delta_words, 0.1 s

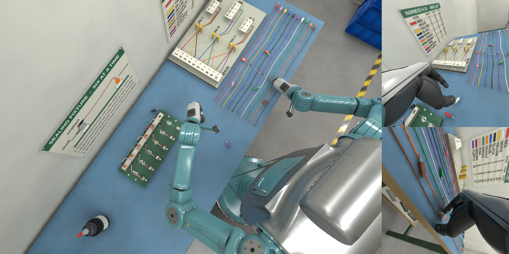R 446 1124 447, 34 83 44, -77 -2 64, 18, tips 15 24 124, 15 70 125, 6 44 74. L 44 981 257, 33 94 9, 27 0 -96, 13, tips 15 -27 124, 16 -67 125, 6 -44 74. Base. Camera 1139, 0 98 20, 100 0 0

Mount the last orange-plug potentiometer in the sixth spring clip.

R right 0 tipaway 0 open 1t500500500i500500500m500500500 L right 0 open 1t500500500i500500500m500500500 B500500500
